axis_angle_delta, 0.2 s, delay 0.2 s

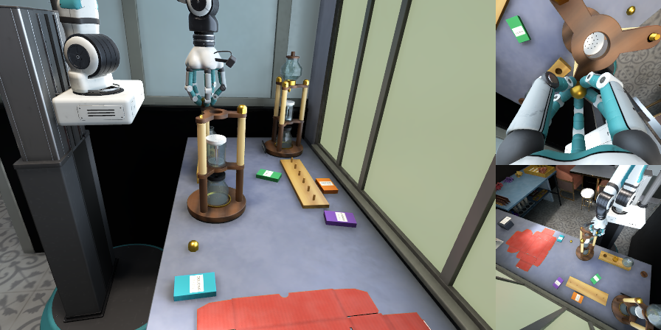R 382 -131 333, 0 -1 -100, -98 21 0, 21, tips 0 -19 146, 17 -6 146, 11 15 146, -10 15 146, -17 -6 146. Base. Camera 326 -981 531, 20 88 -43, 98 -20 4

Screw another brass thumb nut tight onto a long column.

position: 0.0 0.0 0.1; rotation: 0.00 0.00 1.00 6.5; gripper: 2.3; thumb: 0.0 -0.1 0.0; index: 0.1 0.0 0.0; middle: 0.0 0.1 0.0; ring: 0.0 0.1 0.0; little: -0.1 0.0 0.0
base: 0.0 0.0 0.0
